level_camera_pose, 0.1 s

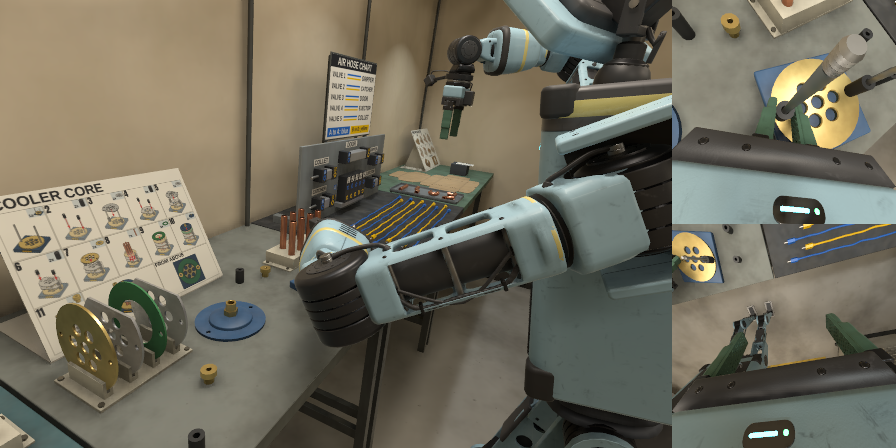R 320 88 1103, 0 100 0, 46 0 89, 110. L -8 444 870, -20 74 64, 95 -1 30, 21. Base. Camera 493, 3 32 95, 100 -9 0
R580522526500600500546500589110 L498611468480574564595499530021 B500500500

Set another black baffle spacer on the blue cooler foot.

L498611468480574564595499530035
